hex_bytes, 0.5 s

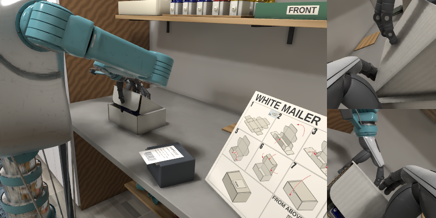R -143 339 1124, 12 98 18, 57 -21 80, 72, tips 15 3 125, 21 90 126, 4 90 125. L -129 407 1237, 2 97 -23, -95 9 29, 96, tips 16 13 123, 21 -103 124, 4 -106 125. Base. Camera 1269, 1 33 94, 100 -2 0

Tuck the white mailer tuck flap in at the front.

7FC7B98A077C7F27ED49580A80D7F88008008008008008008008008008008008000008008008007FF843810800800800800800800
